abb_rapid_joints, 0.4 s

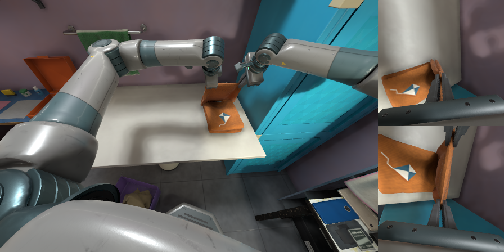R joints 98 24 -95 91 -111 68 -40, 783 -53 196, 54 14 -83, 76 34 55, 8. L joints 93 28 -87 106 59 -91 8, 714 105 196, 57 7 -82, 76 33 56, 7. Torso joints 628. Base. Head 18 50. Camera 130 24 569, 61 20 -77, 31 -95 0
T_ROB_R: MoveAbsJ [98.4,24.0,-95.2,90.5,-110.8,68.0,-40.0], vmax, fine, tool0;
T_ROB_R: g_MoveTo 7.8;
T_ROB_L: MoveAbsJ [93.3,27.6,-87.0,106.1,59.0,-90.7,8.1], vmax, fine, tool0;
T_ROB_L: g_MoveTo 7.2;
Set_torso [628.4];
Set_base [0.0,0.0,0.0];
Set_head [17.9,50.1];

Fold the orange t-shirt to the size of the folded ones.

T_ROB_R: MoveAbsJ [97.7,26.4,-95.8,95.4,-112.7,68.3,-37.2], vmax, fine, tool0;
T_ROB_R: g_MoveTo 6.3;
T_ROB_L: MoveAbsJ [92.1,27.0,-87.4,109.3,57.8,-92.2,12.1], vmax, fine, tool0;
T_ROB_L: g_MoveTo 5.5;
